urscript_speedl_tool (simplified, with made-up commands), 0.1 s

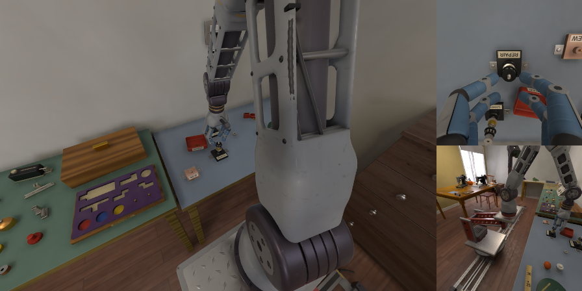R -6 458 504, 0 100 0, -86 0 -51, 32, tips 18 -24 147, 18 24 147, -18 23 147, -18 -24 146. Base. Head -31 45. Camera 549, 0 71 71, 100 0 0

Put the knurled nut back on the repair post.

speedl(in_tool([0.001, 0.000, -0.057, 0.00, 0.00, 0.00]), a=5)
rq_move(191)
set_thumb([0.000, 0.000, 0.000])
set_index([0.000, 0.000, 0.000])
set_middle([0.000, 0.000, 0.000])
set_ring([0.000, 0.000, 0.000])
set_base([0.000, 0.000, 0.00])
set_head([0.00, 0.00])
